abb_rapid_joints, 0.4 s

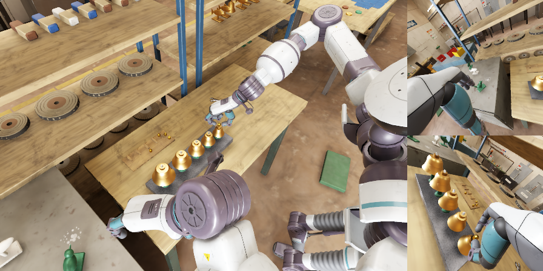R joints 139 65 -128 130 -131 51 -111, 623 -233 114, 0 0 -100, 98 22 0, 10, tips 24 36 133, 26 80 135, 9 54 93. L joints 106 75 -43 123 75 -102 54, 594 398 438, 0 -1 -100, -97 -24 0, 119, tips 21 14 152, 30 -130 154, 6 -130 154. Torso joints 440. Base. Camera 445 544 992, 20 -61 -77, -94 -34 3
T_ROB_R: MoveAbsJ [139.4,64.5,-128.3,129.9,-130.8,50.9,-111.1], vmax, fine, tool0;
T_ROB_R: g_MoveTo 10.3;
T_ROB_R: Set_thumb [24.0,36.5,133.4];
T_ROB_R: Set_index [25.9,80.2,135.0];
T_ROB_R: Set_middle [8.9,54.2,92.9];
T_ROB_L: MoveAbsJ [106.3,74.8,-43.4,123.1,75.0,-101.9,53.7], vmax, fine, tool0;
T_ROB_L: g_MoveTo 119.0;
T_ROB_L: Set_thumb [21.5,13.7,151.9];
T_ROB_L: Set_index [29.9,-129.6,153.6];
T_ROB_L: Set_middle [5.8,-130.1,154.5];
Set_torso [439.8];
Set_base [0.0,0.0,0.0];

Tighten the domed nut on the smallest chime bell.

T_ROB_R: MoveAbsJ [139.7,65.2,-127.7,130.2,-130.4,50.9,-111.4], vmax, fine, tool0;
T_ROB_R: g_MoveTo 4.9;
T_ROB_R: Set_thumb [24.0,39.5,133.4];
T_ROB_R: Set_index [25.9,75.2,135.0];
T_ROB_R: Set_middle [8.9,54.3,93.1];
T_ROB_L: MoveAbsJ [107.0,74.6,-43.1,122.9,75.2,-102.5,53.6], vmax, fine, tool0;
Set_torso [435.6];
